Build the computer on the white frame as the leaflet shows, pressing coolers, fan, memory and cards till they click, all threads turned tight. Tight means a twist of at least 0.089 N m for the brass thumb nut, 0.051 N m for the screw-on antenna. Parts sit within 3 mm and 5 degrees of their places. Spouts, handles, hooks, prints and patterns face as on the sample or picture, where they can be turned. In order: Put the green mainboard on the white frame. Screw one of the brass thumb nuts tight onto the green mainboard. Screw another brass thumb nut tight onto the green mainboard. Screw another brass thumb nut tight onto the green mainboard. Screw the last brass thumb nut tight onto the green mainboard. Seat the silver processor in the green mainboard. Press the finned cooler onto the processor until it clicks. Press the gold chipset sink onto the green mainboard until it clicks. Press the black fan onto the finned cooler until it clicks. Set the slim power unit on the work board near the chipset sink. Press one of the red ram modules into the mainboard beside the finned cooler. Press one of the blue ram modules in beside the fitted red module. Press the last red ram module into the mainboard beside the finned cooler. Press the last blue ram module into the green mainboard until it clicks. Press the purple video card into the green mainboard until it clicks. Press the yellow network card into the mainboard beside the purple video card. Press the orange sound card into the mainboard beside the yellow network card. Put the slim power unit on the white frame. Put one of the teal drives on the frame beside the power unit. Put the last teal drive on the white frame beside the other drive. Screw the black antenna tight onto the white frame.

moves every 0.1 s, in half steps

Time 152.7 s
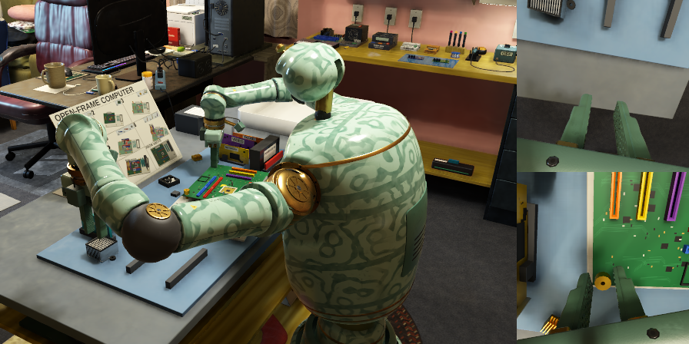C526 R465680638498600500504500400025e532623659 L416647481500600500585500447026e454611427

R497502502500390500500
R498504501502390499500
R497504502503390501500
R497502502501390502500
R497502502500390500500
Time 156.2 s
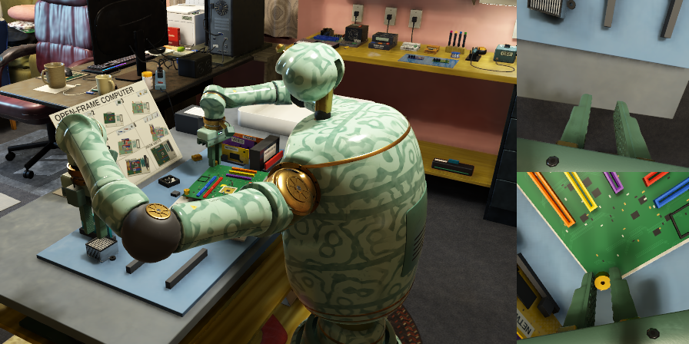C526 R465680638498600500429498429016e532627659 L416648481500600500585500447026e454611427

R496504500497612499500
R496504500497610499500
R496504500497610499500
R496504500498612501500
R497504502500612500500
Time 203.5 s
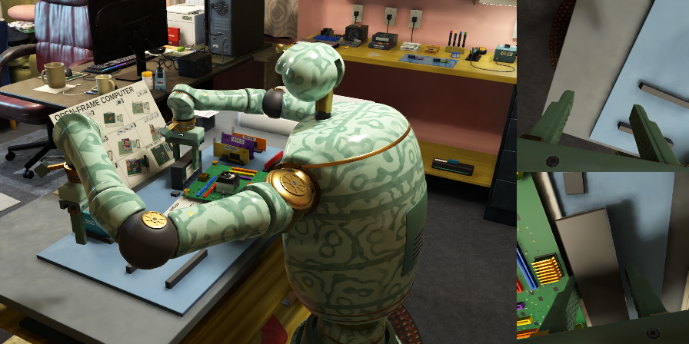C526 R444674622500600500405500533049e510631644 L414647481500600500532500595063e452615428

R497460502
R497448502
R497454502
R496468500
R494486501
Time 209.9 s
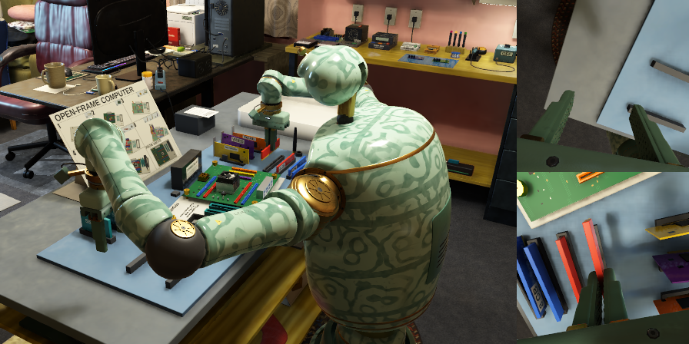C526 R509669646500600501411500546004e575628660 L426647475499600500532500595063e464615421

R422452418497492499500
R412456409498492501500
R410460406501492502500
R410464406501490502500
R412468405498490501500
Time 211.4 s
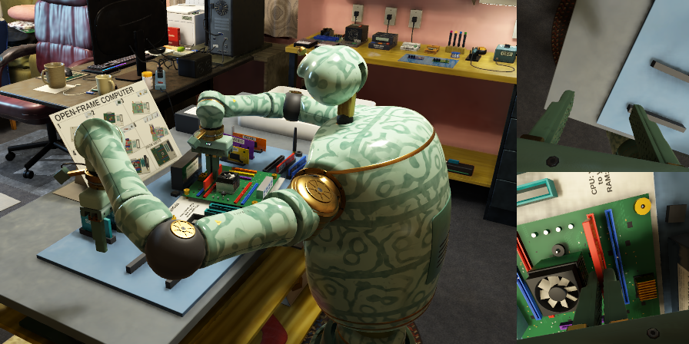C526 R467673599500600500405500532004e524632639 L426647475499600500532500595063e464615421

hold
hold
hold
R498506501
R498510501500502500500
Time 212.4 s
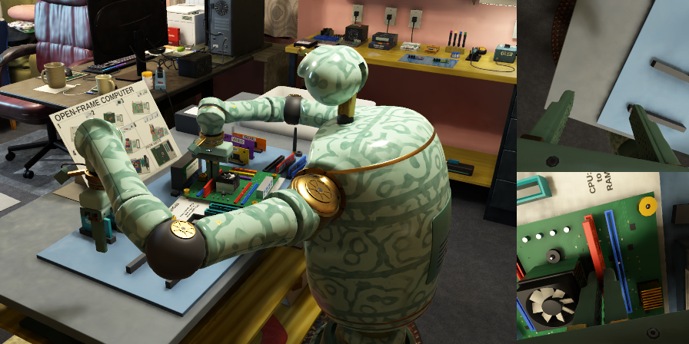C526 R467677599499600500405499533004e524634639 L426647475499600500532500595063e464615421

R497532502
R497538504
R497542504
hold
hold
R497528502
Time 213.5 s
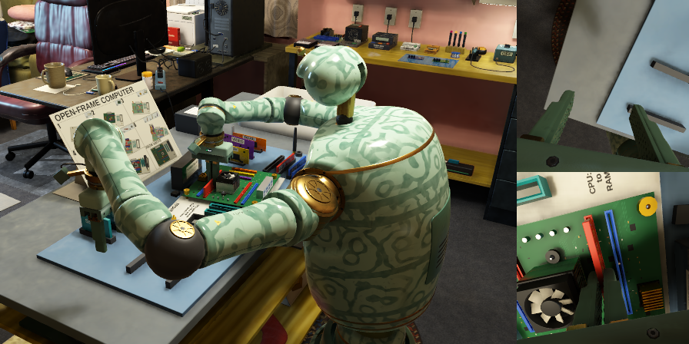C526 R467677599499600500406499533004e524635639 L426647475500600500532500595063e464615421

hold
R497500502
R497502502500500500510
R497502502500500500508
hold
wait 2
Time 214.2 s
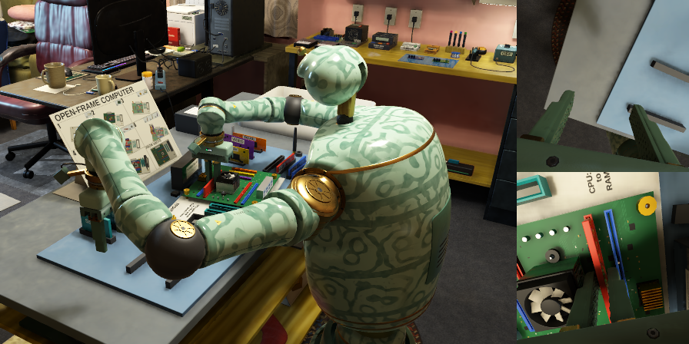C526 R467677599499600500406499533012e524635639 L426647475500600500532500595063e464615421

hold
R498488501
R498470501
R497452502
R497444502
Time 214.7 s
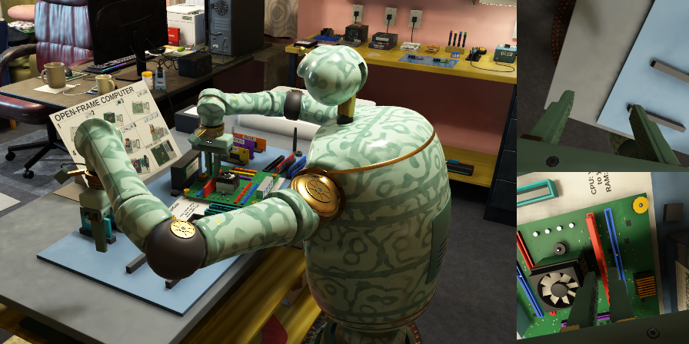C526 R467669599499600500406499533012e524631639 L426647475500600500532500595063e464615421

R507450508
R522460515499502498500
R549470530499506498500
R573478544500508500500
R591486557500510500500
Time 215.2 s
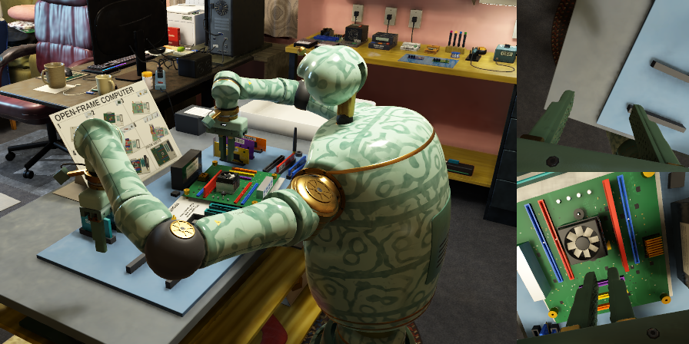C526 R479659606498600500407499537012e532625646 L426647475500600500532500595063e464615421

R604492563501510497500
R608498566501510497500
R610500565499510498500
R610504565498512497500
R610508565500512496500
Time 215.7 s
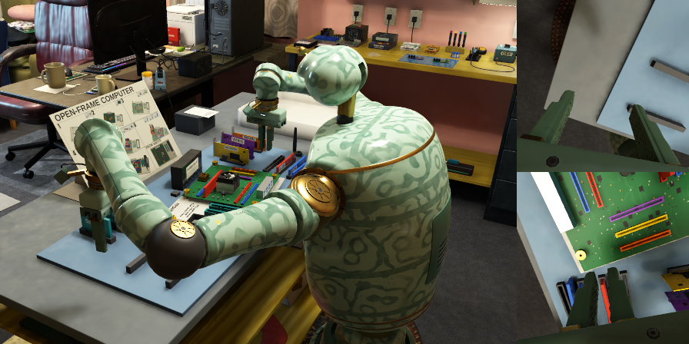C526 R506658621499600500411499545012e562625659 L426647475500600500532500595063e464615421

R609514563501510497500
R609518563499510498500
R601522558499510498500
R587532552501508497500
R562564536501506497500
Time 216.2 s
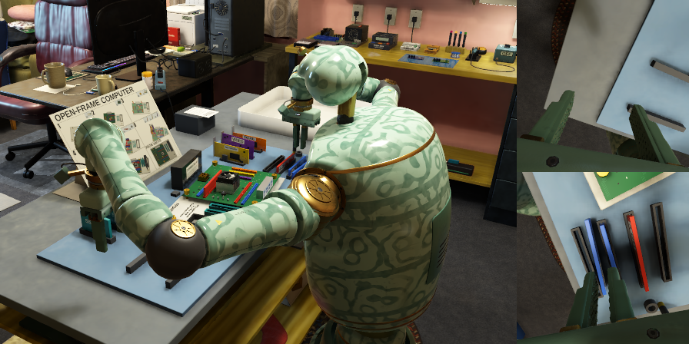C526 R535664637500600500415499553012e597626657 L426647475500600500532500595063e464615421

R538588522
R516566512
R503526505500502500500
hold
hold
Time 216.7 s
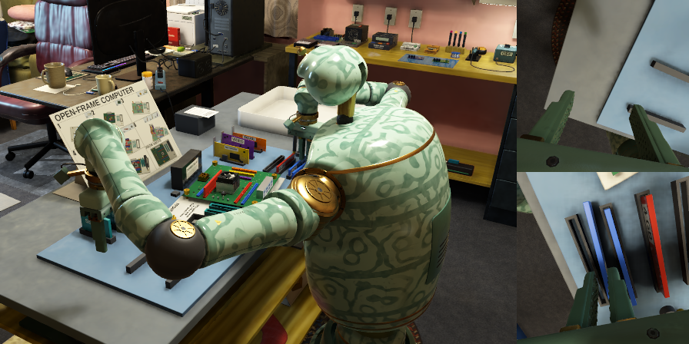C526 R538675639500600500416500554012e606627655 L426647475500600500532500595063e464615421

R492504493
R485506485
R485508486
R488508491
R494516497500502500500
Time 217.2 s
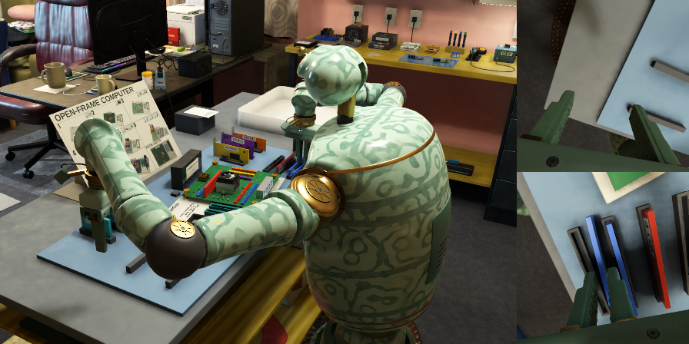C526 R536676636500600500416500555012e602627656 L426647475500600500532500595063e464615421

R497524499
R498530501
R498530501
R497522502
R497512502
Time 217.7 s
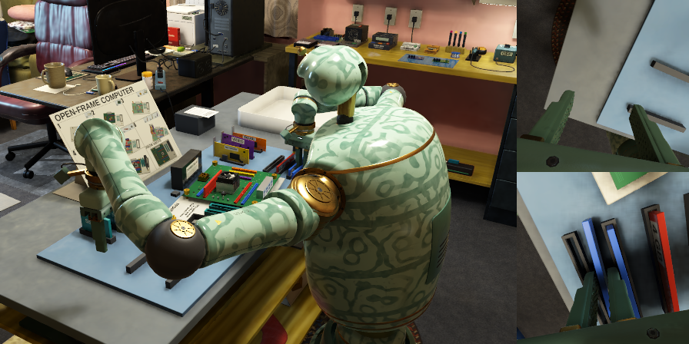C526 R536682636500600500417500555012e602628656 L426647475500600500532500595063e464615421

hold
hold
R499502503500500500487
hold
hold
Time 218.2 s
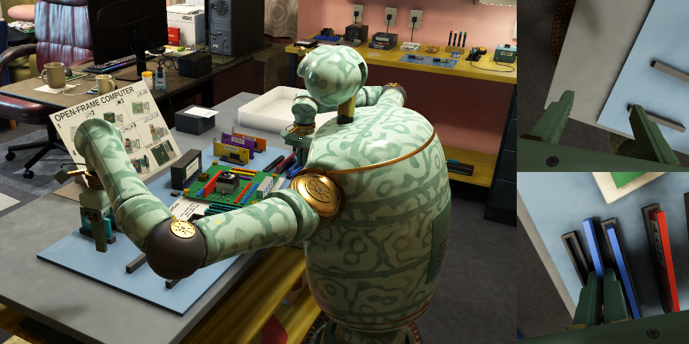C526 R536683636500600500417500555004e603628656 L426647475500600500532500595063e464615421

hold
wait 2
R497486502
R496466500
R496446500
R496434500
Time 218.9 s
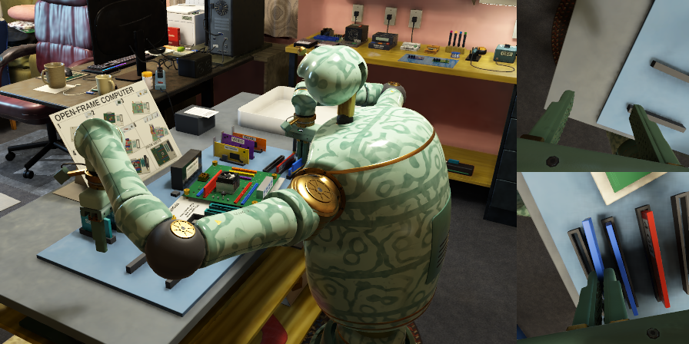C526 R536674636500600501417499555004e602627656 L426647475500600500532500595063e464615421

R485414497499498498500
R469402490
R441424476500494500500
R418460464500492500500e408480515
R398482457500490500500e389482510
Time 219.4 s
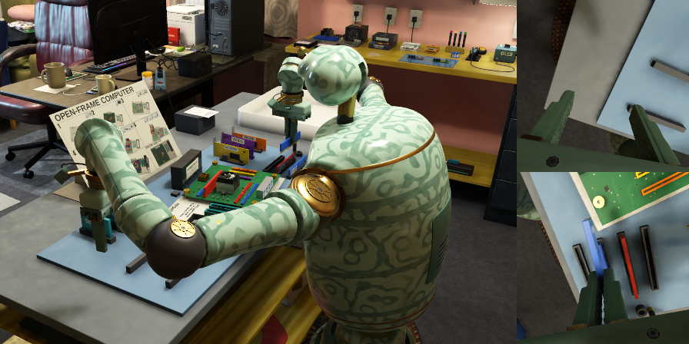C526 R523655630500600501414500551004e585625660 L426647475499600500532500595063e464615421

R388488451500490500500
R383494447498488501500
R380498446499488503500
R380502446499488503500
R380506446499488503500
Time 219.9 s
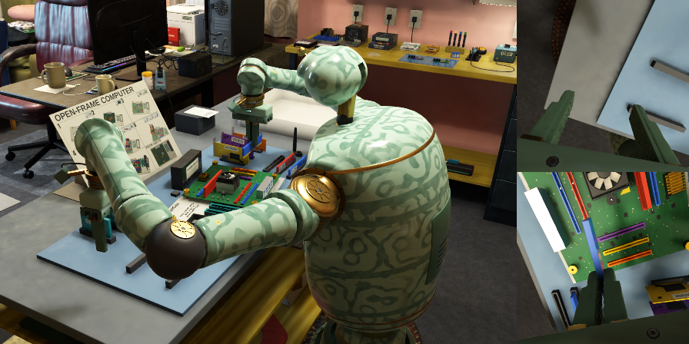C526 R493654615501600500409501542004e550622655 L426647475499600500532500595063e464616421

R380512446499488503500
R380516446499490503500
R389520450499490503500
R405528457499490503500
R431550470
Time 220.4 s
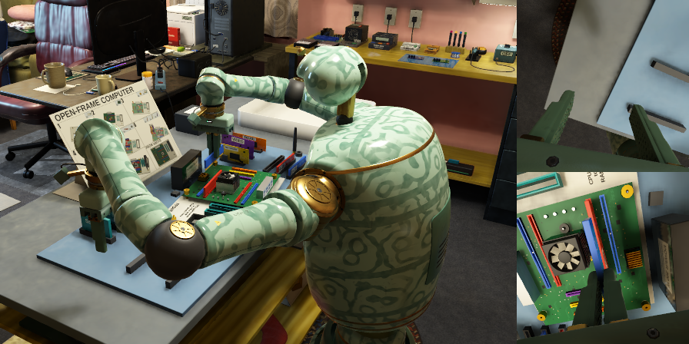C526 R466658602500600500406500533004e525622640 L426647475499600500532500595063e464616421

R455570482499496503500
R477578492
R490574499
R497546502
R497518502
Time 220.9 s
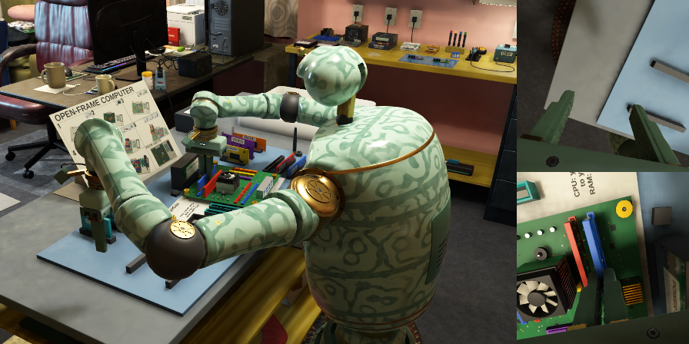C526 R462673601499600500405499532004e522632637 L426647475500600500532500595063e464616421

hold
hold
R496508500
R496510500
R496512500
R496512500
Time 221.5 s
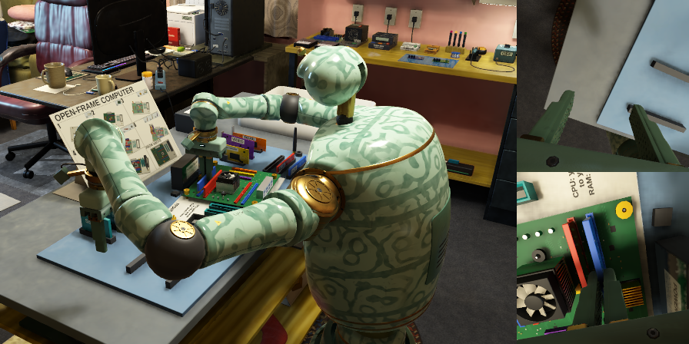C526 R462675601499600500405499532004e522633637 L426647475500600500532500595063e464616421

R496516500
R497522502
R497526502
R497530502500500500500
R497536502
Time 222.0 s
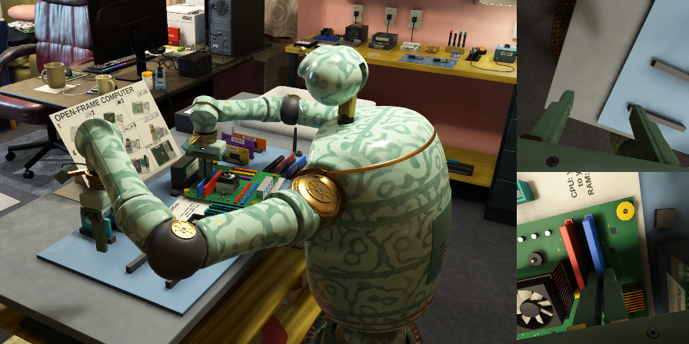C526 R462676601499600500405499532004e522634637 L426647474499600500532500595063e464615421

R497542502
hold
R497538502
R497528502
R497516502
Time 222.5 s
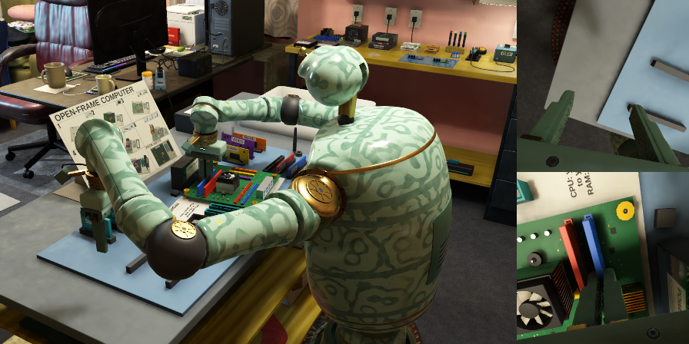C526 R462677601499600500405499532004e522634637 L426647475500600500532500595063e464616421

R497506502
R497498502
hold
R496496500
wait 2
R496500500
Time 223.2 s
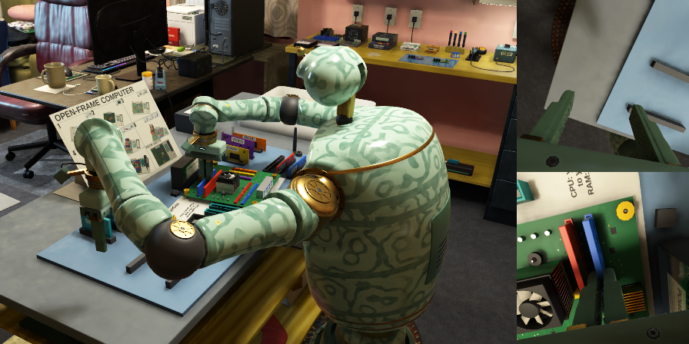C526 R462677601499600500405499532004e522634637 L426647475500600500532500595063e464616421

R497502502500500500510
R497502502500500500508
hold
hold
hold
hold
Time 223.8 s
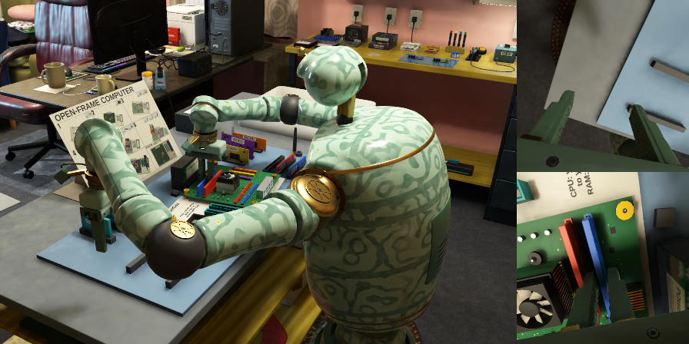C526 R462676601499600500405499532012e522634637 L426647475500600500532500595063e464616421

R496478500
R498450501
R507432508500502500500
R520432519
R542450538500504500500
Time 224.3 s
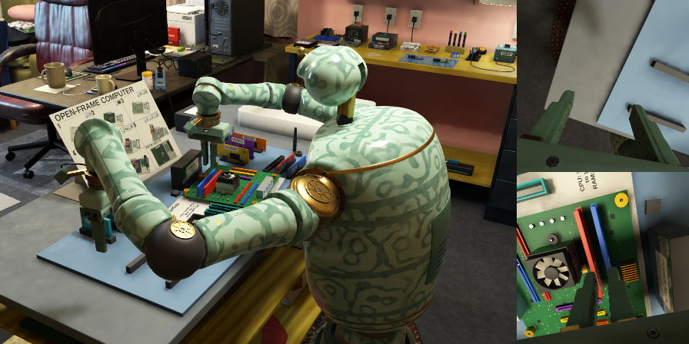C526 R465662603498600500406498533012e523625639 L426647475500600500532500595063e464616421

R563472554499506498500
R579488568499506498500e588496563
R590494575499506498500
R597500579501506497500
R598504580501508497500
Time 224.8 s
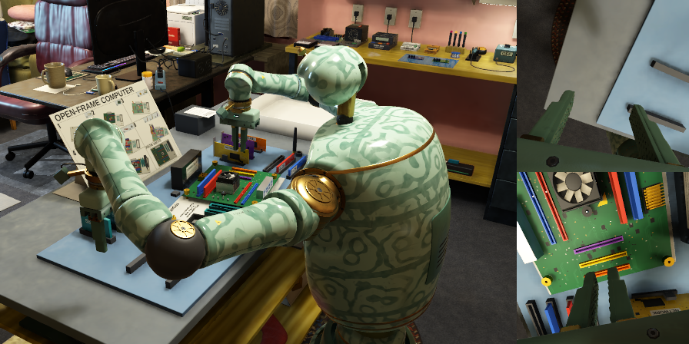C526 R488659621499600501408498539012e545624653 L426647475500600500532500595063e464615421

R597508579499508498500
R597512579498508497500
R596516581499508498500
R595520580501506497500
R589526572501506497500
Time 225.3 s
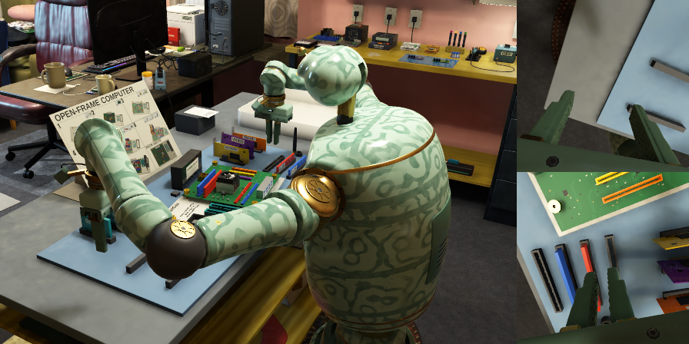C526 R514662642499600501411499545012e576626660 L426647475500600500532500595063e464615421

R576534563499506498500
R553560546499504498500
R532578528
R512558514
R503522505
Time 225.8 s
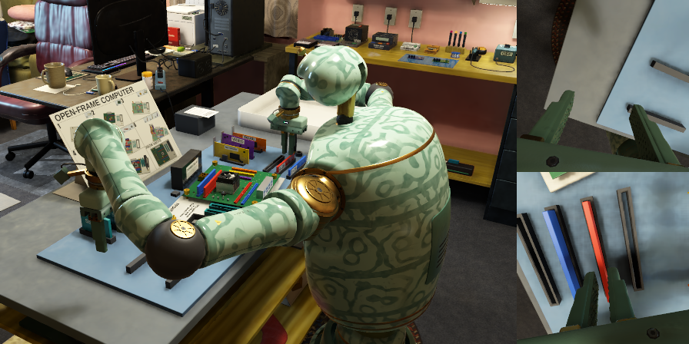C526 R525675650500600500412500547012e593629658 L426647475500600500532500595063e464616421

hold
hold
R492508493500502500500
R487514485
R488520484500502500500
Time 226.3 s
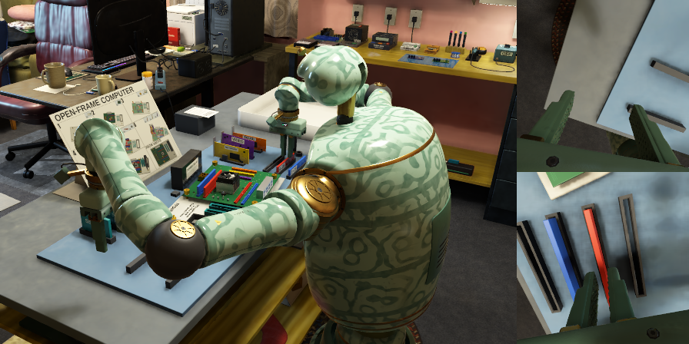C526 R523676648500600500412500548012e592629659 L426647475500600500532500595063e464615421

R491522489
R494530494
R496532500
R497524502
hold
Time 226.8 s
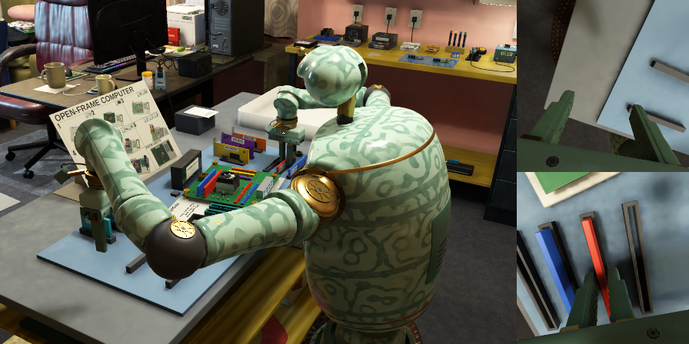C526 R523682647500600500412500548012e591631659 L426647475500600500532500595063e464615421

hold
R498502501500500500487
hold
hold
hold
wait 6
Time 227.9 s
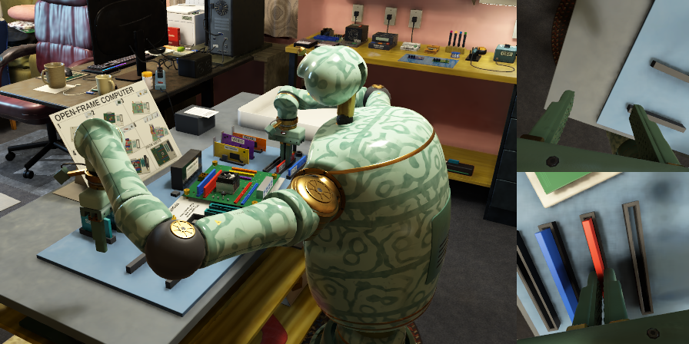C526 R523682647500600500412500548004e591631659 L426647475500600500532500595063e464615421

R499476503
R498450501500498500500
R495448496500492500500
R489464488500480500500
R481472479499460498500
